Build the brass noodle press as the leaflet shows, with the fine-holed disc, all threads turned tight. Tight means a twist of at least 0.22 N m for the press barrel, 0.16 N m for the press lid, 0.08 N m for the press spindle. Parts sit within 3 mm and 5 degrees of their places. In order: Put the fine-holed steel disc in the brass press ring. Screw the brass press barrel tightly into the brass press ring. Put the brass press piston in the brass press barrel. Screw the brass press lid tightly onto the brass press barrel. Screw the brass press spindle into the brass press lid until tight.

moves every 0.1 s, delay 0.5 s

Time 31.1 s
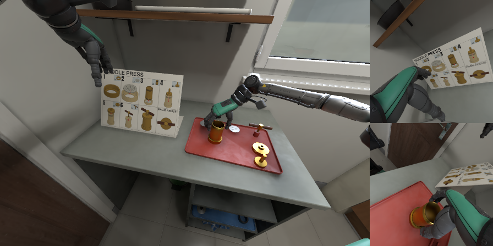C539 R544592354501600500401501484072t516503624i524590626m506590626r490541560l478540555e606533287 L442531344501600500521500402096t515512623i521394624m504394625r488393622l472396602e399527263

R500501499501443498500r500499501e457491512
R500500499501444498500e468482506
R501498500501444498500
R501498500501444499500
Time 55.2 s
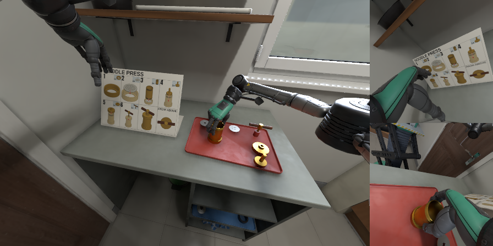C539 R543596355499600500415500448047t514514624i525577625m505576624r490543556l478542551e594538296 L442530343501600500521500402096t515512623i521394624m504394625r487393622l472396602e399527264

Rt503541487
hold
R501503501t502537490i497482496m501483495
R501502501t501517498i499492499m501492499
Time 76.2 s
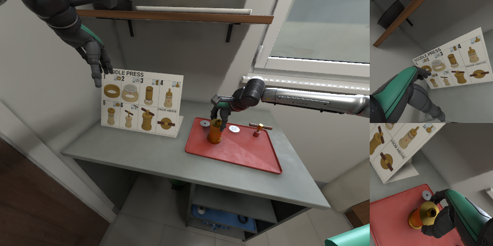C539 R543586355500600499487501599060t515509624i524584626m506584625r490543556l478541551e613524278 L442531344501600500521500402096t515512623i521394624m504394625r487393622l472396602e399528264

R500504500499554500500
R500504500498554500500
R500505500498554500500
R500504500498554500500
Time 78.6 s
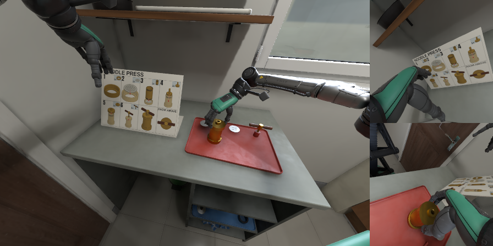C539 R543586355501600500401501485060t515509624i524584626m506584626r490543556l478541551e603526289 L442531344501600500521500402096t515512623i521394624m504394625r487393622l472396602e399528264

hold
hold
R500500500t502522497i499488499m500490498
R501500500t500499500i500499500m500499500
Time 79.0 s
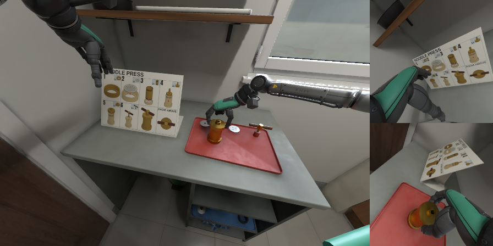C539 R543587355500600499411500546060t515509625i524584626m506584626r490543556l478541551e613525279 L442531344501600500521500402096t515512623i521394624m504394625r487393622l472396602e399528264

Ri500501500m500501500
R501498500500499500500t500499500i500502500m500502500
R501498500500492500500t500499500i500502500m500502500
R500499500501482500500t500498500i500502500m500502500
R500500500501467500500t500492500i499508500m500508500r500499504l500500502
R500500500500454500500t500491500i499512500m500510500l500499503
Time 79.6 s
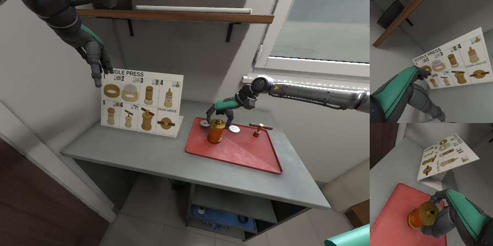C539 R543586354500600499414500551062t516508624i525585626m506584626r490543556l478541551e613525277 L442531344501600500521500402096t515512623i521394624m504394625r487393622l472396602e399527263

R499499500500447500500i499508500r500498507l501498506
R498499500500444501500t500498500i500501500m500502500r500500504
R499500500500444500500i500497500r500501503l500500503
R499501500501444500500r500500502l500500502
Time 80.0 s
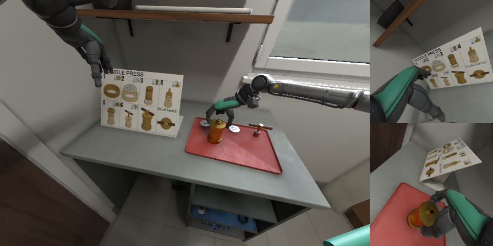C539 R543586355500600500408500539067t515506624i525588626m506587626r490543556l478541551e612525279 L442531344501600500521500402096t515512623i521394624m504394625r487393622l472396602e399527263

R499500499501444500500l500500502
R500500499501444499500e447499520
R500500500501443499500r500499501
R500500500501443498500e458490509
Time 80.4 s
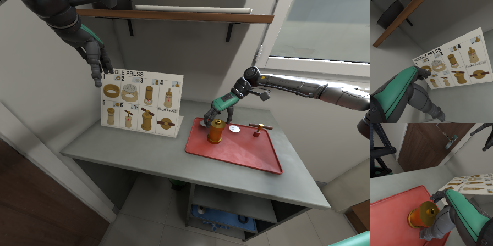C539 R543586354500600500405500469085t515497624i524598626m506597626r490541562l479539557e599528291 L442531344501600500521500402096t515512623i521394624m504394625r487393622l472396602e399527263

R499500499501444498500r500499501e469482504
R501499500502444498500
R501498500501444499500r500500501
R501499500501444499500
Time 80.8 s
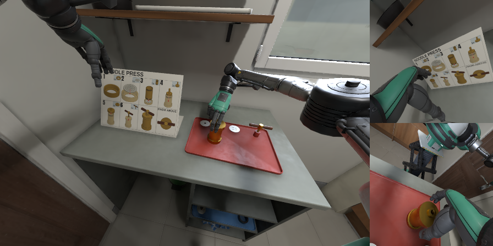C539 R543586354498600500458499409083t515498624i524595626m506596626r490541564l478539559e578529302 L442531344501600500521500402096t515512623i521394624m504394625r487393622l472396602e399527263

R501499500501444500500e512478494
R501499500501444500500
R500499500501444500500
R500499499501444500500
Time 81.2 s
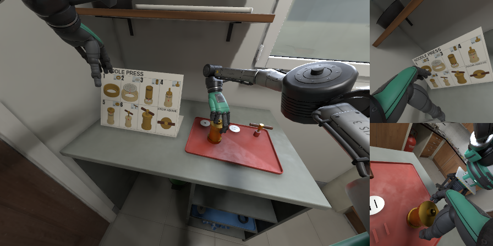C539 R543586354499600500538500407083t515498624i524595626m506596626r490540565l478539559e566523304 L442531343501600500521500402096t515512623i521394624m504394625r487393622l472396602e399527263

R500499499501445500500e532484484
R500499499501445500500e539493482
R500499499501444500500e546508481
R500499500501444500500e550518478
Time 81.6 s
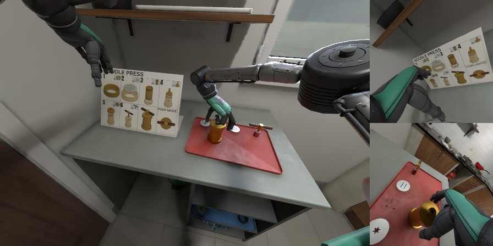C539 R543586354499600500593501464083t515498624i524595626m506596626r490540566l478539559e571515301 L442531344501600500521500402096t515512623i521394624m504394625r487393622l472396602e399527263

R501499500501445500500
R501499500501445500500e545523471
R501499500501444500500
R501499500500446500500
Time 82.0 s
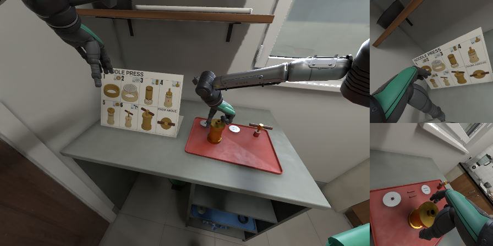C539 R543586354500600499590501544083t515498624i524595626m506596626r490540566l478539559e585510295 L442531344501600500521500402096t515512623i521394624m504394625r487393622l472396602e399527263

R501498501501455501500
R501499501501467501500
R501500501500482501500
hold
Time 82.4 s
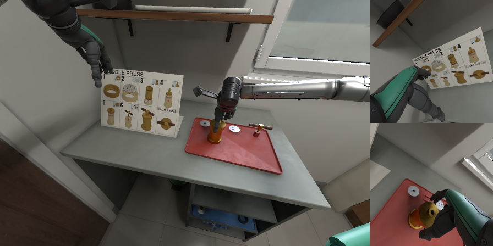C539 R543586354500600499529501596083t515498624i524595626m506596626r490540566l478539559e605517284 L442531344501600500521500402096t515512623i521394624m504394625r487393622l472396602e399528263

R500500500500499501500
hold
hold
hold
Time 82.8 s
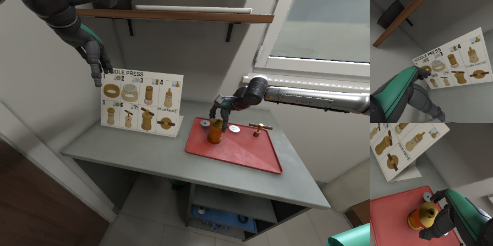C539 R543585354500600500464500593083t515498624i524595626m506596626r490540566l478539559e615523275 L442531344501600500521500402096t515512623i521394624m504394625r487393622l472396602e399527263

hold
hold
R501500499
hold
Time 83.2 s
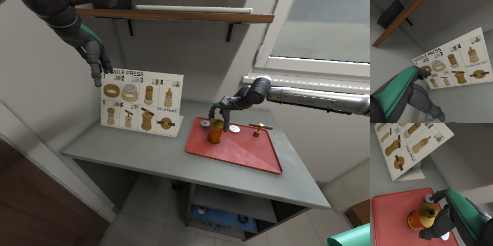C539 R543585354500600500459500591083t515498624i524595626m506596626r490540566l478539559e615524275 L442531344501600500521500402096t515512623i521394624m504394625r487393622l472396602e399527263

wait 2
R500500500499501500500t500505500i500496500m500496500
R500500499499502499500
R501500499500503499500m500496500
R501500499500503500500t499504500i500496500m500496500
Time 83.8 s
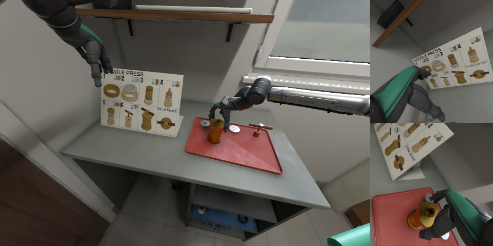C539 R543585354499600500459500591083t515498624i524595626m506596626r490540566l478539559e615524274 L442531344501600500521500402096t515512623i521394624m504394625r487393622l472396602e399527263

R501500499500503500500t499504500m500496500
R500500499500503500500t500504500i500496500m500495500
R500499499500507500500t500504500i500496500m500495500
R500499500500513500500t500504500i500501500m500500499
R500500499500524500500t500504500
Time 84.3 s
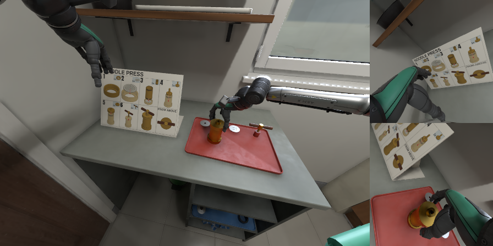C539 R543585354500600499461501592074t516502625i524592626m506592626r490540566l478539559e615524275 L442531344501600500521500402096t515512623i521394624m504394625r487393622l472396602e399527263

R500501499500538500500t500504500i500499500m500497499
R499502500500548500500t501519499i499489500m500489499r500500498l501500499
R499504501499552499500t503533494i499482499m499482497r500500497l501500497
R499506500499552499500t504540490i498480498m499480496
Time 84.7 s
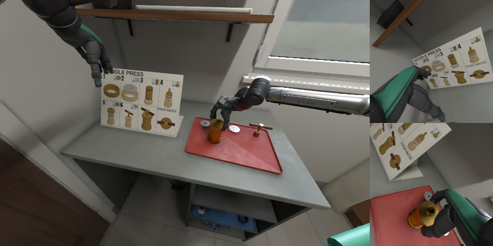C539 R543586354500600499467501595066t515507624i524588626m506588626r490540566l478539559e615524275 L442531344501600500521500402096t515512623i521394624m504394625r487393622l472396602e399527263

R499507500499552499500t505542489i498480498m500480496r500500497
R500506501499553500500r500500497l500500498
R500505501499553500500l501500498
R500506501498552499500r500500497l500501498
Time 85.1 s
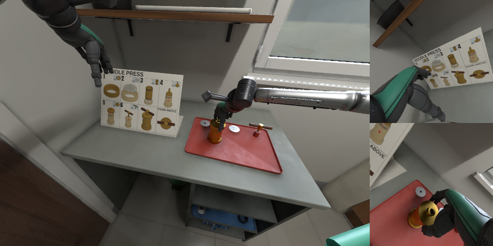C539 R544586354499600500517501599062t514510624i524587626m506587625r490540566l479539559e609521281 L442531344501600500521500402096t515512623i521394624m504394625r487393622l472396602e399527263

R500506501498552500500t507541489l500501498
R501506501499553500500
R501506501499553500500i498480498r500501497l500501498
R502506501498552500500
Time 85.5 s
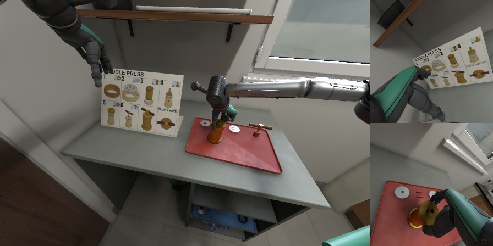C539 R544586354499600500580500560060t513510624i524586626m506585625r490540562l479539556e594519294 L442531344501600500521500402096t515512623i521394624m504394625r487393622l472396602e399528264

R502505501498552501500
R502505500499553501500
R502505500499553500500t505541490r499501499l500501499
R502505500499552500500
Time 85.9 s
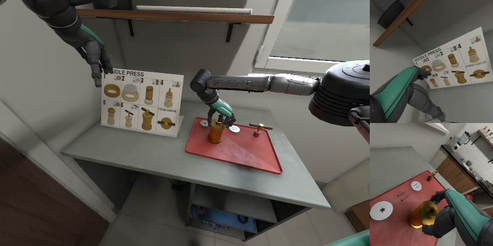C539 R543586354500600501599500488060t513510624i524586626m506585625r490540559l479540553e579523301 L442531344501600500521500402096t515512623i521394624m504394625r487393622l472396602e399528264

R502505500499552501500
R503505500499553501500r500502499
R503504500500553501500
R502504500500552501500
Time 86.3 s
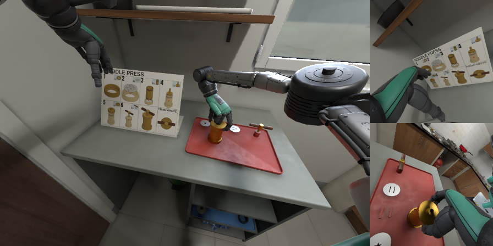C539 R543586354501600500564500423060t515510624i524585626m506584625r490541557l478541552e569525304 L442531344501600500521500402096t515512623i521394624m504394625r487393622l472396602e399527263

R502504499499552501500
R502504499499553501500
R501503499500553501500
R501503499500553501500
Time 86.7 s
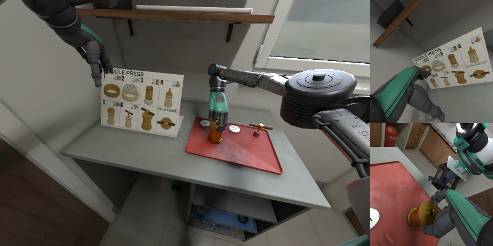C539 R543586354501600500493500400060t514510624i524585626m506584625r490542556l478542551e570528304 L442531344501600500521500402096t515512623i521394624m504394625r487393622l472396602e399527263

R501504499500553501500
R500504499500553501500
R500504499500550501500
R499504499500541501500
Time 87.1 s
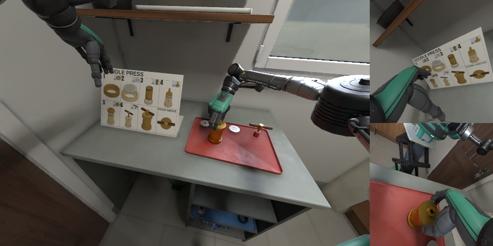C539 R543586355501600500427501432060t514510624i524585625m506584625r490543556l478542551e587528298 L442531344501600500521500402096t515512623i521394624m504394625r487393622l472396602e399527263

R499504499500530501500
R498504499500516501500
R498504500500506500500
R498504500500501500500
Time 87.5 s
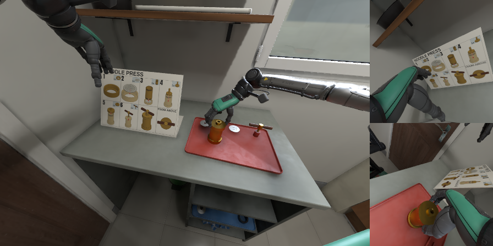C539 R544587355501600500400501502060t514510624i524585625m506584625r490543556l478542551e606526286 L442531344501600500521500402096t515512623i521394624m504394625r487393622l472396602e399528263

hold
R500500501500500500500t504530495i498486499m500487498
R499501500t501509500i500496500m500496500
Rt500499500i500501500m500501500
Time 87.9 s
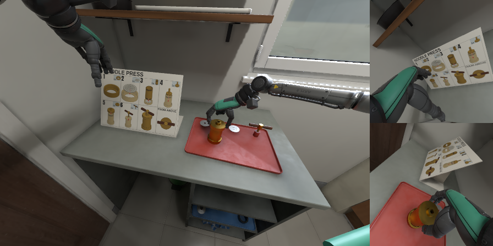C539 R544587355500600500411500545060t514510624i524585626m506584625r490543556l478542551e613525278 L442531344501600500521500402096t515512623i521394624m504394625r487393622l472396602e399528264

R499500500t499499500
R500499500500498501500t499499500i500502500m500502500
R500499500500490501500t500499500i500503500m500502500
R500499500500480500500t500495499i500506500m500506500r500499502l500499501
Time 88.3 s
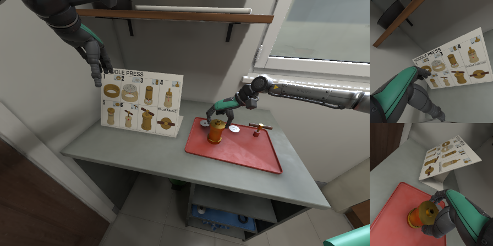C539 R544587355501600499411501546060t515510624i524585626m506584625r490543556l478542551e613525278 L442531344501600500521500402096t515512623i521394624m504394625r487393622l472396602e399527263

R500500500500465500500t500490499i500511500m500511500r500498504l500499502
R500500500500452500500t500492500r500496505l501498505
R499500500500445501500i500504500m500504500r500498506l501499503
R499500500500444501500t500500501i500498500r500500504l501498505
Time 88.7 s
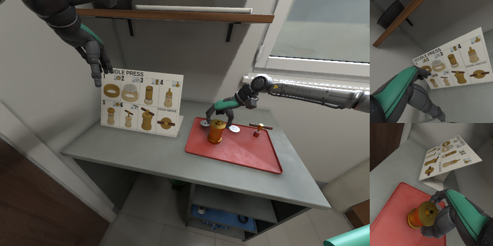C539 R543586354500600499411501545065t515506624i524587626m506586625r490543556l478542551e613525278 L442531343501600500521500402096t515512623i521394624m504394625r487393622l472396602e399527263

R499501499501444500500r500500502
R500501499501444500500r500500502
R500500499500444499500r500500502l500500502
R500500500500445499500r500500502e447499518
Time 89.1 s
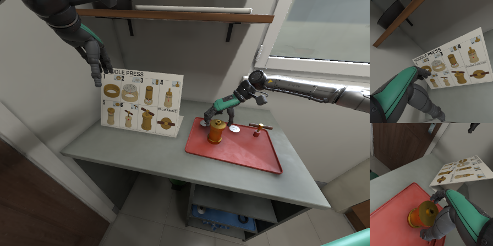C539 R543586354501600499401501490085t515497624i524598626m506596625r490540560l478540554e602528289 L442531343501600500521500402096t515512623i521394624m504394625r487393622l472396602e399527263

R500500500501445499500r500500502
R500500500501444499500e464487506
R500500499501444499500e475480502
R501498500501444498500
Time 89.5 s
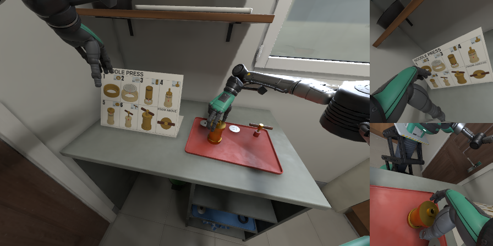C539 R543586354499600500432499427083t514498625i524595626m506596625r490540564l479539558e587530299 L442531343501600500521500402096t515512623i521394624m504394625r487393622l472396602e399527263

R501499500501445499500
R501499500501445499500
R501499500501444500500e516477492
R501499499501444500500
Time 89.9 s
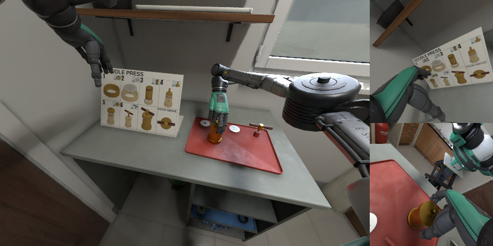C539 R543587354499600499505499400083t514498625i524595626m506596625r490540566l478539559e569528304 L442531343501600500521500402096t515512623i521394624m504394625r487393622l472396602e399527263

R501499499501445500500
R500499500501445500500
R500499500500445500500
R500500499500445500500e541498482
